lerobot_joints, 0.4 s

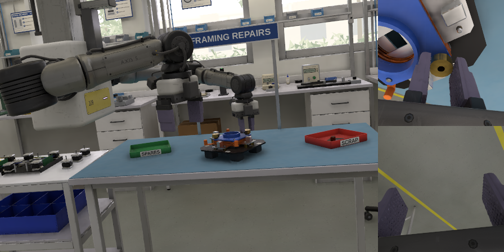R joints 89 70 -81 108 93 -98 66, 470 -400 257, 0 0 -100, 47 88 0, 94. L joints 80 42 -91 88 83 -82 -22, 577 243 102, 0 -1 -100, 93 36 0, 26. Torso joints 371. Base. Camera 679 -1312 412, -20 96 -18, 98 19 -12
{"right_j1.pos": 89.4, "right_j2.pos": 69.9, "right_j3.pos": -80.8, "right_j4.pos": 108.0, "right_j5.pos": 92.6, "right_j6.pos": -98.1, "right_j7.pos": 66.4, "right_grip.pos": 100, "left_j1.pos": 79.7, "left_j2.pos": 41.7, "left_j3.pos": -91.0, "left_j4.pos": 88.3, "left_j5.pos": 82.8, "left_j6.pos": -81.7, "left_j7.pos": -21.6, "left_grip.pos": 28, "t1.pos": 370.8, "forward.pos": 0.0, "left.pos": 0.0, "turn_left.pos": 0.0}

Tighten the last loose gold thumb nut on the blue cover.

{"right_j1.pos": 89.3, "right_j2.pos": 69.9, "right_j3.pos": -80.8, "right_j4.pos": 108.1, "right_j5.pos": 92.5, "right_j6.pos": -98.0, "right_j7.pos": 66.5, "right_grip.pos": 100, "left_j1.pos": 80.3, "left_j2.pos": 41.8, "left_j3.pos": -92.1, "left_j4.pos": 88.5, "left_j5.pos": 83.1, "left_j6.pos": -81.0, "left_j7.pos": -73.4, "left_grip.pos": 0, "t1.pos": 371.5, "forward.pos": 0.1, "left.pos": 0.0, "turn_left.pos": 0.0}
